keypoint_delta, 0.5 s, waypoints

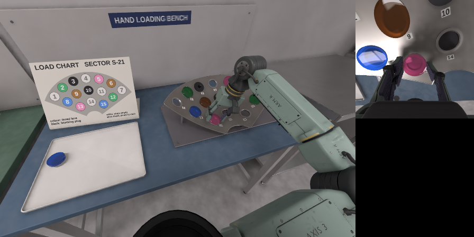R 170 404 454, -22 97 15, 98 22 0, 56. Base. Head 0 42. Camera 1335, 0 67 74, 100 0 0

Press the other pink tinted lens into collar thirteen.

R497511502510501500492497500 B500500500
